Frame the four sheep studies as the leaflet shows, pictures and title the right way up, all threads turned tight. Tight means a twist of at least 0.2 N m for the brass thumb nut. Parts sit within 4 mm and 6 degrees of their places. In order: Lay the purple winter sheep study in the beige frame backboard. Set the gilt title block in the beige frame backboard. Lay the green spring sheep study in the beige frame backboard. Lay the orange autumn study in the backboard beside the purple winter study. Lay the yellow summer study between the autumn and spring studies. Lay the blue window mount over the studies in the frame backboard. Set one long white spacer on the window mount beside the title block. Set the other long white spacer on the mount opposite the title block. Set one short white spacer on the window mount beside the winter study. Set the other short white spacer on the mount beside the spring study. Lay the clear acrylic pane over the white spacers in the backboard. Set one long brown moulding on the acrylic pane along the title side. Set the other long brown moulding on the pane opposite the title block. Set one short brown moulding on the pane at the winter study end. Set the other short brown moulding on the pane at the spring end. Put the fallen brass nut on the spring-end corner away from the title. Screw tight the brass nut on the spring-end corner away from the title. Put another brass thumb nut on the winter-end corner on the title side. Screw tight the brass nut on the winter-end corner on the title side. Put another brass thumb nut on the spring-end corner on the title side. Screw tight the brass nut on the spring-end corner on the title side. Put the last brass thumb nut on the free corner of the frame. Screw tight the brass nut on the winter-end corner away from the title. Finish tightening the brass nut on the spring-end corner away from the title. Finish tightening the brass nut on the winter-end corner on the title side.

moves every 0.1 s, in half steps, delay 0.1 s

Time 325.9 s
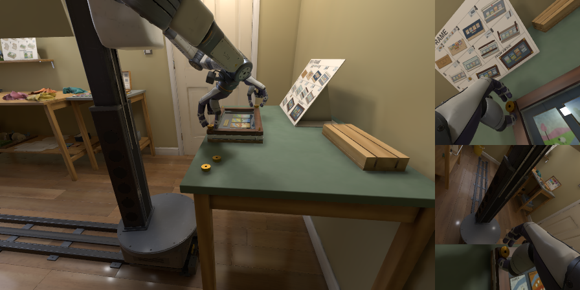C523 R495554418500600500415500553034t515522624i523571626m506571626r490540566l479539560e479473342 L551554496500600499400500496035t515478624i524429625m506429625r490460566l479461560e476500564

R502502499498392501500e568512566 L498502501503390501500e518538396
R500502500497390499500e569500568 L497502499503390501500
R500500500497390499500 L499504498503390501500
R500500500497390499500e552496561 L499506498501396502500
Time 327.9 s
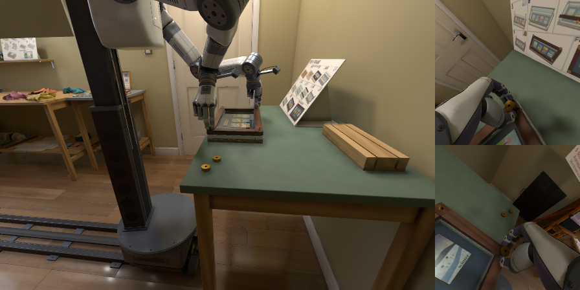C523 R495555417500600499489499401021t515527625i524563626m507562626r490540566l479539560e508470374 L551555496500600501469501405022t515472624i524436625m506435626r490460566l479461560e482510527

Rt501517495i498489497m499493496r500500497l501500497 Lt500494499i499503499m500506498r500500499l500500499
Rt501519494i498488496m500492496 Lt501488497i499506498m500509497r500500497l500500497
R501500502500506500500r500500497l501501497 L500500500500504500500t501486496i499507498l501500497
R498500501499542498500t502517495r500500497l501501497 L500500500500540500500t501486496i499507498m500508497r500500497
R497500499501582497500t502518495i498488496m499491496 L500500500498582501500m500509497r500500497l501499497e480498587
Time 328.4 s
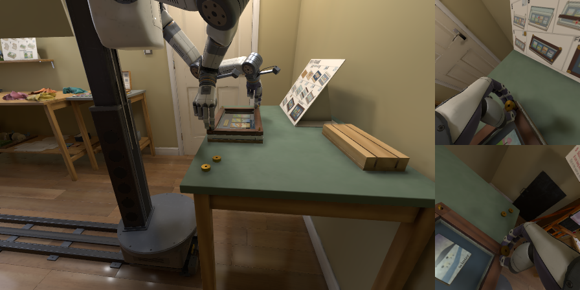C523 R496555417500600499488499401017t515529624i524561626m506562625r490540563l479539557e508471374 L551555496500600501468501405019t515471624i524437625m506437625r490460564l479461557e481510527

R497500499502604499500t503520494i497488496m499490496r500500497l500500498 L498500501498604501500
R498500501500610500500r500501497l500500498e468508451 L498500501498610501500t500485496i499507498r500500497
R500500500501610502500l500500498 L499500498500610500500t500483495i499508498m499509497r500500497l500500498
R499500498503610501500r500501497l500501498 L499500498500612500500t500481494i499509497m499510496l500500498e486456604
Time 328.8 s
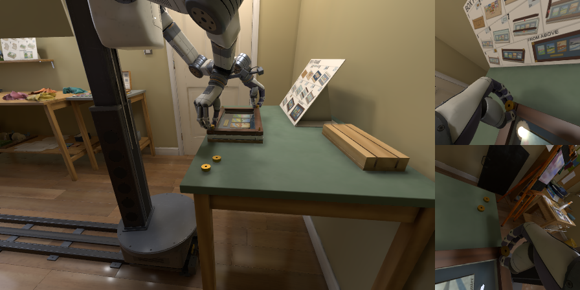C523 R495555417501600499427500432017t515529624i524561626m506561625r490540559l479540554e503473366 L551555496499600501416500446019t516471624i523437625m507438625r490460561l479460554e477508547

R499500498502608499500 L499500498498610501500r500499497l500500498
R499500498500606500500e447492437 L499500498496608502500l500499498
R499500498500598500500t503521493m500492496r500501499l500501499 L499500498496600502500e518432561
R499500498502588499500 L499500498498588501500e531428543
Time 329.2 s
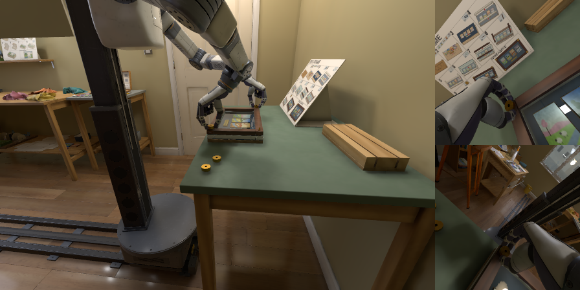C523 R495555418500600499400500506017t515528624i523561626m506561625r490541557l478541552e492473353 L551555496499600501403499525018t516470624i524438625m506438625r490459557l479460552e476497566

R499498498501580497500 L499500498498580501500r499499499l500499499
R499500498501574497500 L500500500498576501500
R499500498502570499500 L500500500498572501500
R499498498502570499500 L500500500498570501500t499481494r500498499
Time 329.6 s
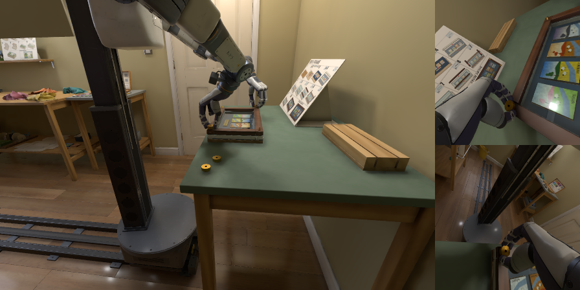C523 R495555418500600499423501563017t514529624i524561626m506561625r490542556l478542551e481471342 L551555496500600501436499577018t516470624i524438625m505438625r490458556l478458551e483484572

R497500499499574498500 L500500500499574503500
R497500499499578498500e450474465 L500500500498580501500
R496498497501578497500 L499498498498580501500
R498500496501574497500 L499498498500576500500
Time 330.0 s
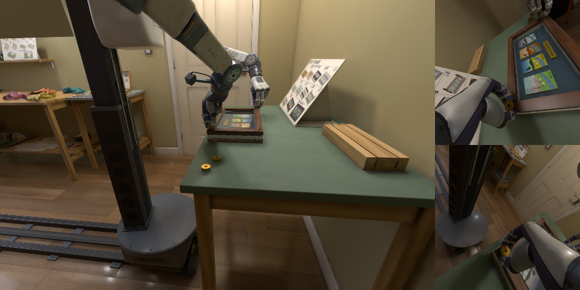C523 R496555418499600499468501595017t514529624i524561626m506562625r490542556l478542551e470468335 L551555496500600501485499599018t516470624i524438625m506438625r490457556l478458550e489483567

R496500497499568498500t505520494i498487496m500490496r499501499 L499500498500570500500
R496500497499566498500e451506485 L499500498500568500500
R496500500501564497500e441520486 L499498498500566500500
R495500498501562497500 L499498498500564500500
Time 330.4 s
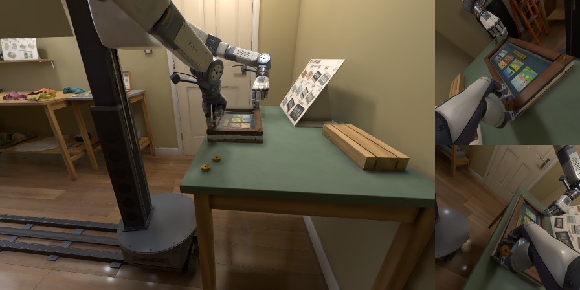C523 R496555418499600499520501598017t515530624i524562626m506562625r490543556l478542551e461466331 L551555496500600500537500593018t516470624i524438625m506438625r490457556l478458550e496483554

R495500498499562498500 L499498498503562501500
R496500500499566498500 L499500498503568501500
R496500500499574498500 L499500498502574499500
R496500500499580498500 L499498498502580499500
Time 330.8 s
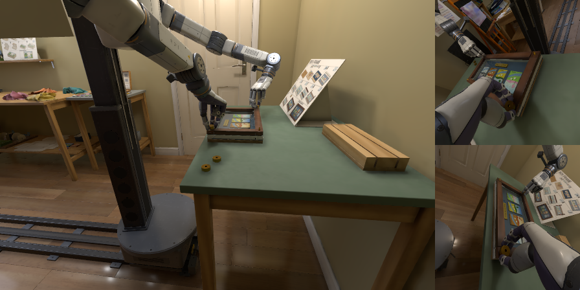C523 R496555417499600500563501578017t515530624i524562626m506562625r489543556l478542551e451471330 L551555496499600500576501565018t516470624i524438625m506438625r490457556l478458550e503480539

R496500502499590498500 L499498498502592499500
R496500502499602498500 L499498498502598499500
R496498502499608498500 L499498498503566501500
R496498502497610499500 L500498500503526501500
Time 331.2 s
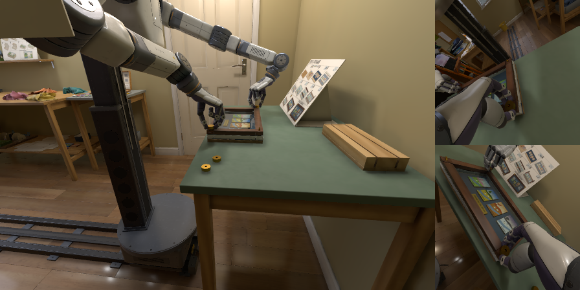C523 R496555417499600501597500522017t516529624i524562626m506562625r489543556l478542551e443486335 L551555496500600499600500506018t516471624i524438625m506438625r490457556l478458550e507477519

R496498502497612499500 L500498500
R496498502497606499500
R496498502497570499500 Lt498481494
R497498504497528499500
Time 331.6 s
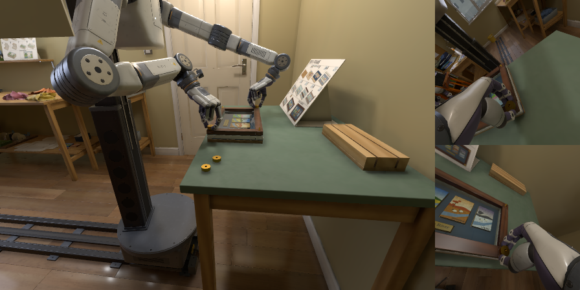C523 R495555417500600501584500446017t516529624i524562626m506561625r489543556l478542551e435510356 L551555496499600500600501494018t516471624i524438625m506439625r490457556l478458550e506477514

R498498501498506501500
hold
hold
R499498503498494501500t501516495i498489496m499493497 L500498500500496500500t498485495i499506498m500507497
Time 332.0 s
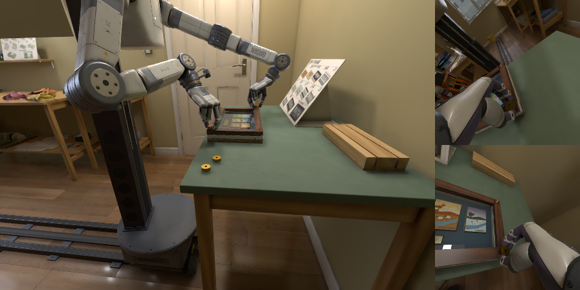C523 R495555417500600500576500435017t517529624i524562626m506561625r489543556l478542551e434514361 L551555496499600500600501495018t516471624i524438625m506438625r490457556l478458550e506477514

R499498503500482500500t500506499i499496499m500497499 L500498500499484498500t499494499i500502500m500503499
R499496503500446500500t500499500i500501500m500501500e516450435 L500498500499448498500t500501500i500499500m500499500e502500553
R499494503500412500500t500497500i500503500m501503500 L500496500500412500500t500503500i500497500m500498500
R498496501500394500500t500495500i500504500m500504500 L500496500500394500500t501505500i500495500m500496500
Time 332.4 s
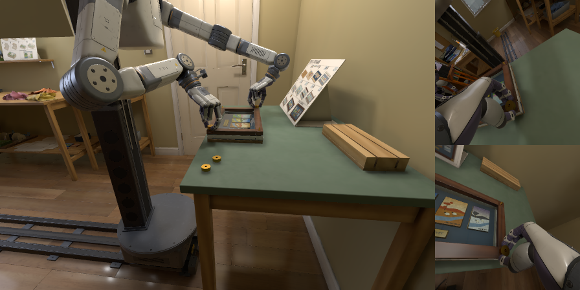C523 R495555417500600499587500451019t516528625i524563627m506562626r489543556l478542551e436510355 L551555496500600500599500512020t515472624i524437625m506437626r490457556l478458550e507477519

R498498501500392500500t499491500i500511499m500509500r500499502l500499501 L500498500499392498500t501506500i500493500m500491500r500501502l500501501
R498498501501390502500t499495500i499509499m500508500r500498506l501498505 L499500503499390498500t500504500m500493500r500502506l500502505e454522637
R500498500503392501500t499498500i500504499m500505500r500499505l500499504 L499500503497392499500r500502504l500502504
R501498497503404501500r500499503l501499503 L499500503497404499500i499499500r500502507l501501506
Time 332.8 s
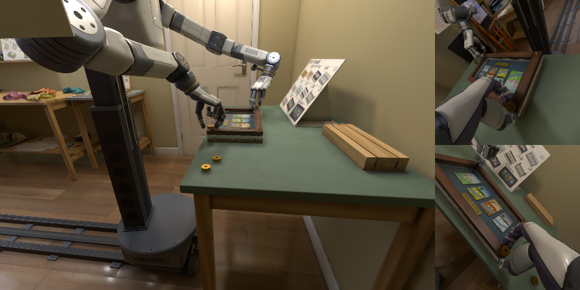C523 R495554418500600498596501527035t516521625i524572626m506571626r490542558l478540552e443486335 L551554496500600501562499578033t515478624i524430625m506429626r490458558l478459552e501481545

R501500497503418501500i500498500r501498504l501498503 L500500500499418498500m501500500
R502500499503424501500 L500500500499424498500r500501505l501500504e459500569
R504500498500430500500l501499502 L500500500499430498500r500500502
R504500498500436500500r500500502l500500501 L498502501499436498500
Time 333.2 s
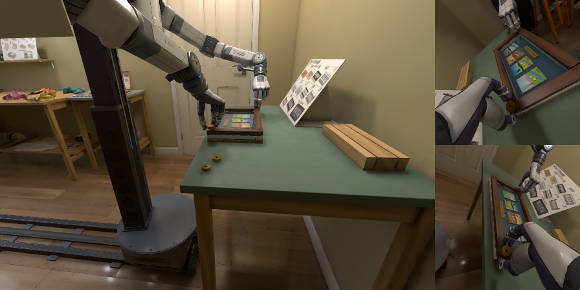C523 R495554418500600499560501580035t515522625i524572626m506572626r490539563l479538557e451471330 L551554496500600501502499600034t515478624i523429625m506429626r490460565l479461558e491483563

R502500499501438502500l500501501e545476504 L498502501499438498500
R503500501501436502500 L498500501499436498500e474498532
R503500501500432500500r500501501l500501501 L500500500500434500500
R500500500501430502500 L499502498500432500500
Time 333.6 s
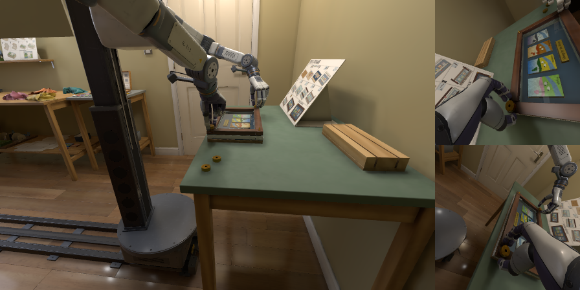C523 R495554417500600499517501598035t515522625i524571626m506572626r490539565l479539558e460467330 L551554496500600501456499590034t515478624i523429625m507429626r490460566l479461559e485482571

R499498503501426502500l500500501 L499500498500428500500
R501498502501420502500 L499500498499420498500
R500500500500416500500 L502498499499416498500
R500500500500408500500 L503500501499406498500
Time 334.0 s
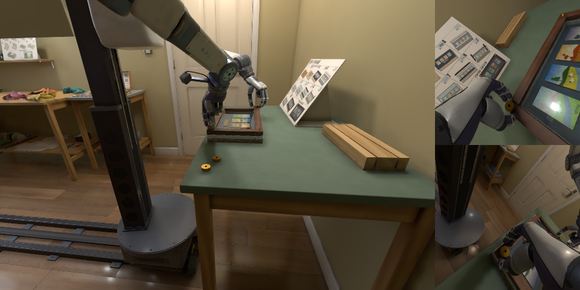C523 R495554417500600499464501593035t515522625i524571626m506572626r491540566l479539559e468470335 L551554496499600501417499555034t515478624i523429625m507429626r490460566l479461559e480487572

R501500502500398500500e573524554 L503500501502396499500
R503502501498392501500 L502502499502392499500
R502502499498390501500 L502500499502390499500
R500500500498390501500 L500502500503390501500e519542398
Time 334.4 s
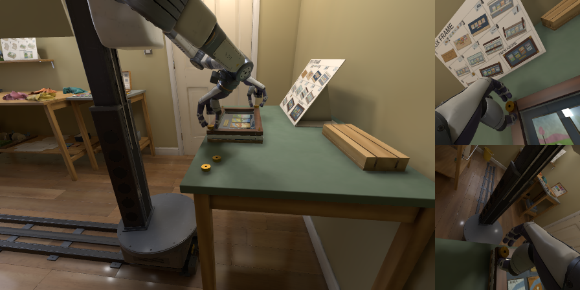C523 R495554418501600500411500545035t515522625i524571626m506572626r491540566l479539559e482475345 L551554496500600499401500486034t515478624i523429625m507429626r490460566l479461559e478500561

R500500500498390501500e569500568 L498502501503390501500
R502500499497390499500 L498502501503392501500
R502500499497390499500e555494564 L497506499501396502500
R500502500497392499500 L496506497502432504500
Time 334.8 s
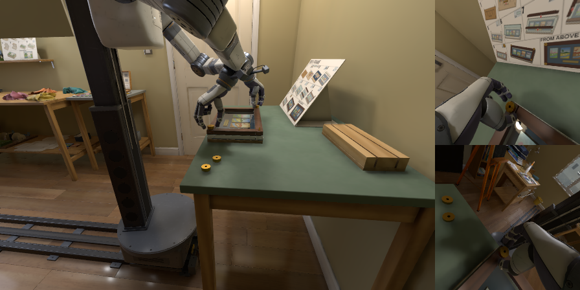C523 R495554417500600501406500466035t515522625i524571626m506572626r491540566l479539559e496476358 L552554496501600499442500418034t515478624i523429625m507429626r490460566l479461559e481508539

R501502502499390498500e549478560 L496502497502472504500
R499502503499392498500e547468557
R499504503499394498500
R501504502498432501500
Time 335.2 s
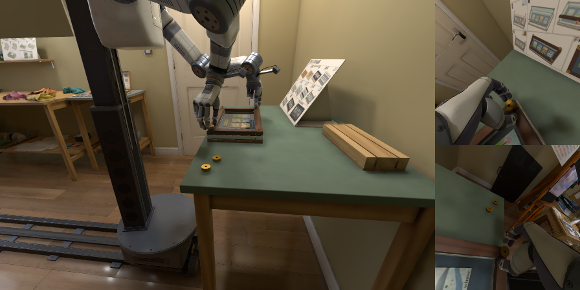C523 R495554417500600500459500409035t515522625i524571626m506572626r491540566l479539559e506472370 L551555496500600500469500405034t515478624i523429625m507429626r490460566l479461559e483508529

R502502499498476501500
R499500498500496500500
hold
hold
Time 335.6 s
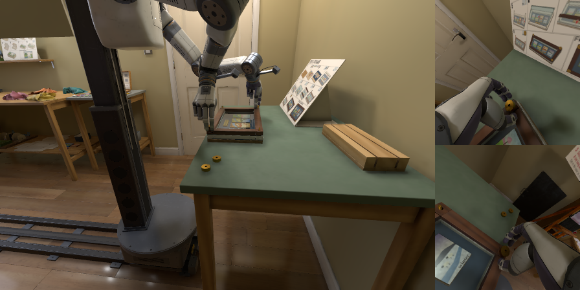C523 R495555417500600500489500401035t515522625i524571626m506572626r491540566l479539559e508471374 L551555496500600500469500405034t515478624i523429625m507429626r490460566l479461559e483508529

R501500502
hold
Rt500506500i500495500m500494500 Lt500495500i500504500m500506500
hold
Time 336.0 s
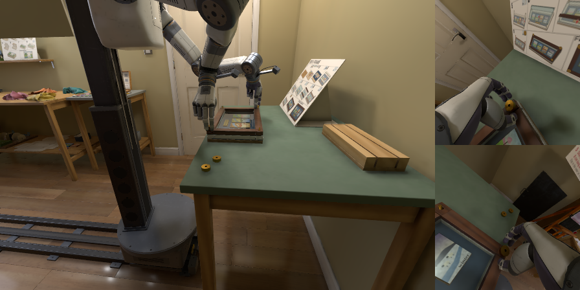C523 R495555417500600500489500401035t515522625i524571626m506572626r491540566l479539559e508471374 L551555496499600500469500405034t515478624i523429625m507429626r490460566l479461559e483508529

Ri500494500m500494500 Lt500495500i500504500m500506499
Rt500505500i500494500m500494500 Lt500496500i500504500m500506499
Rt500505500i500494500m500494500 Lt500496500i500504500m500506500
Rt499500500i500496500m500494500 Lt500496500i500504500m499500500
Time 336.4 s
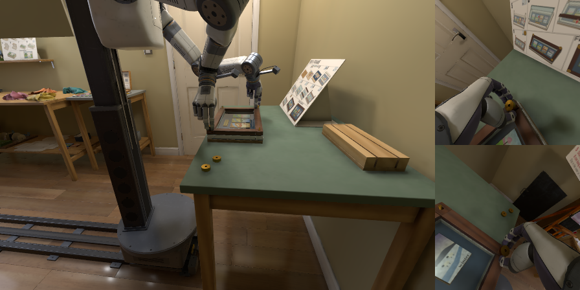C523 R495555418500600500489500401021t515528625i524564626m506564626r491540566l479539559e508471374 L551555496499600500469500405023t515472624i523434625m507436625r490460566l479461559e483508529

Rt500504499i500497499m500498499 Lt500501500i500502500
Rt501512496i499494498m500495497r500500498l500501498 Lt500493498i500502499m500505498
Rt502521494i498491497m499492496r500500497l501500497 Lt501486496i499506498m500509497r500500497l500500498
Rt502522493i498490497m499491496l501501497
